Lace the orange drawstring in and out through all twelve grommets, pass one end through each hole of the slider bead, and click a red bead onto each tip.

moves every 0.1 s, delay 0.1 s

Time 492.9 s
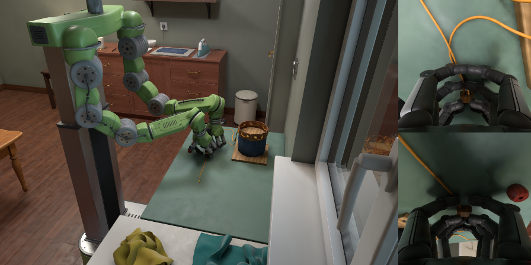C529 R513704569522593529421500561012t519486631i518514631m482514630r482486630e425653530 L523705582500600501573500431000t518510629i518499630m482493632r482507632e451655608

Rr500497502
hold
L499499499
L497499497
L495499495
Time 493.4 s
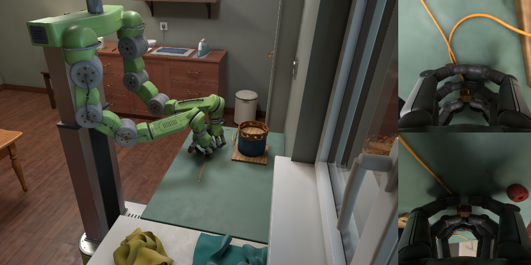C529 R513704569522593529421500561012t518486631i518514631m482514630r482486630e425653530 L523705582500600501573500431000t518510629i518499630m482493632r482507632e451655608

L494499495
Rm500503502 L494499495
L496500496
hold
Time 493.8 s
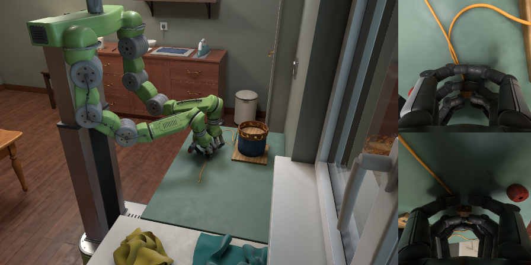C529 R513704569522593529421500561012t518486631i518514631m482514630r482486630e425653530 L520705580500600501573500431000t518510629i518499630m482493632r482507632e450655607

L499500500
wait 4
Lt500491495i500514490m500519487r500481487
Lt500496497i500504495m500510492r500490492
Lt500501500i500492499m500498497r500502497
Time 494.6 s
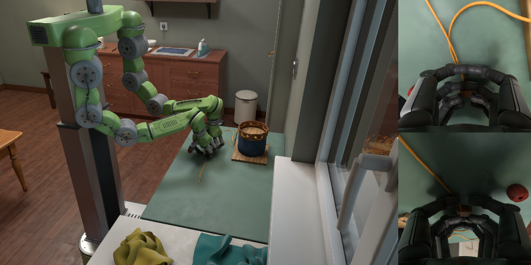C529 R513704569522593529421500561012t518486631i518514631m482514631r482486631e425653530 L520705579500600501573500431000t518510630i518499630m482493632r482507632e450655607

Lt500504501i500487500m500493498r500507498
Li500489501m500492499r500508499
hold
Li500497501m500498501r500503501
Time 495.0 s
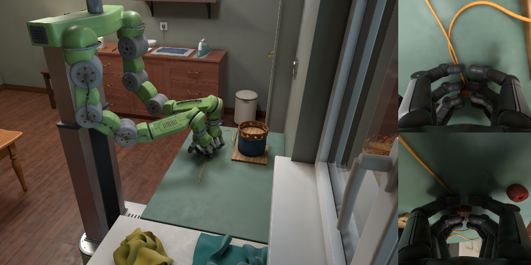C529 R513704569522593529421500561012t518486631i518514631m482514631r482486631e425653530 L520705580500600501573500431010t518514630i518488630m482487630r482513630e449656607

Rt500500499
L500498500
L501497502r500499500
L503497505
Rt500500501 L504499508
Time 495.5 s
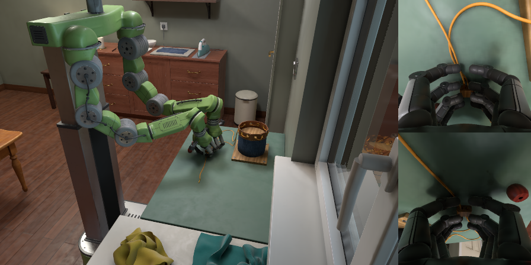C529 R513704569522593529421500561012t518486630i518514631m482514631r482486631e425653530 L521705580500600501573500431012t518514631i518486630m482486631r482515631e450655607

Rm500502502 L504500508
L503502506
L501503503
hold
